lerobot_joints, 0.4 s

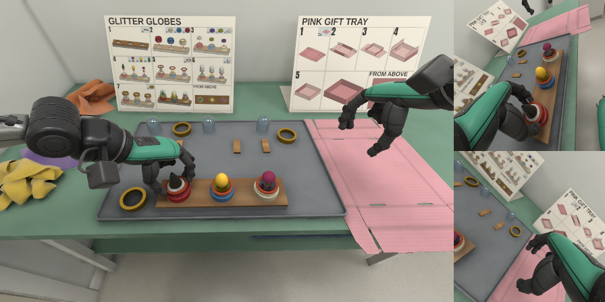R joints 144 87 -117 133 -101 69 -141, 452 -260 165, 0 1 -100, 98 19 0, 61, tips 15 9 124, 24 85 125, 6 85 126, -10 40 66, -21 39 59. L joints 130 69 -124 134 87 -40 18, 406 111 70, -9 -8 -99, -65 76 -1, 42, tips 15 -19 124, 24 -76 125, 6 -75 125, -10 -42 56, -22 -41 51. Torso joints 176. Base. Head 0 35. Camera 179 0 418, 68 0 -74, 0 -100 0
{"right_j1.pos": 143.5, "right_j2.pos": 87.0, "right_j3.pos": -117.1, "right_j4.pos": 133.4, "right_j5.pos": -100.6, "right_j6.pos": 68.9, "right_j7.pos": -141.5, "right_grip.pos": 64, "right_thumb_x.pos": 14.6, "right_thumb_y.pos": 8.6, "right_thumb_z.pos": 124.2, "right_index_x.pos": 24.2, "right_index_y.pos": 84.7, "right_index_z.pos": 125.1, "right_middle_x.pos": 6.4, "right_middle_y.pos": 84.6, "right_middle_z.pos": 125.5, "right_ring_x.pos": -9.8, "right_ring_y.pos": 39.8, "right_ring_z.pos": 65.8, "right_little_x.pos": -21.4, "right_little_y.pos": 38.9, "right_little_z.pos": 59.2, "left_j1.pos": 129.8, "left_j2.pos": 69.3, "left_j3.pos": -123.8, "left_j4.pos": 134.5, "left_j5.pos": 87.2, "left_j6.pos": -40.2, "left_j7.pos": 17.5, "left_grip.pos": 44, "left_thumb_x.pos": 15.0, "left_thumb_y.pos": -18.8, "left_thumb_z.pos": 124.2, "left_index_x.pos": 23.9, "left_index_y.pos": -76.1, "left_index_z.pos": 125.1, "left_middle_x.pos": 5.9, "left_middle_y.pos": -75.3, "left_middle_z.pos": 125.1, "left_ring_x.pos": -10.4, "left_ring_y.pos": -42.0, "left_ring_z.pos": 55.9, "left_little_x.pos": -21.8, "left_little_y.pos": -41.4, "left_little_z.pos": 50.9, "t1.pos": 175.6, "forward.pos": 0.0, "left.pos": 0.0, "turn_left.pos": 0.0, "pan.pos": -0.1, "tilt.pos": 35.1}

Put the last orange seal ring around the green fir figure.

{"right_j1.pos": 143.8, "right_j2.pos": 87.1, "right_j3.pos": -116.9, "right_j4.pos": 133.4, "right_j5.pos": -100.4, "right_j6.pos": 69.1, "right_j7.pos": -141.5, "right_grip.pos": 64, "right_thumb_x.pos": 14.6, "right_thumb_y.pos": 8.7, "right_thumb_z.pos": 124.2, "right_index_x.pos": 24.2, "right_index_y.pos": 84.0, "right_index_z.pos": 125.1, "right_middle_x.pos": 6.4, "right_middle_y.pos": 84.8, "right_middle_z.pos": 125.6, "right_ring_x.pos": -9.8, "right_ring_y.pos": 39.6, "right_ring_z.pos": 65.1, "right_little_x.pos": -21.2, "right_little_y.pos": 38.9, "right_little_z.pos": 59.3, "left_j1.pos": 129.8, "left_j2.pos": 68.5, "left_j3.pos": -123.6, "left_j4.pos": 137.4, "left_j5.pos": 77.3, "left_j6.pos": -42.3, "left_j7.pos": 24.4, "left_grip.pos": 28, "left_thumb_x.pos": 15.5, "left_thumb_y.pos": -29.0, "left_thumb_z.pos": 122.8, "left_index_x.pos": 22.8, "left_index_y.pos": -71.3, "left_index_z.pos": 124.9, "left_middle_x.pos": 6.0, "left_middle_y.pos": -70.7, "left_middle_z.pos": 123.5, "left_ring_x.pos": -10.6, "left_ring_y.pos": -42.3, "left_ring_z.pos": 55.7, "left_little_x.pos": -21.4, "left_little_y.pos": -41.4, "left_little_z.pos": 50.7, "t1.pos": 174.3, "forward.pos": 0.0, "left.pos": -0.1, "turn_left.pos": 0.0, "pan.pos": -0.2, "tilt.pos": 35.2}
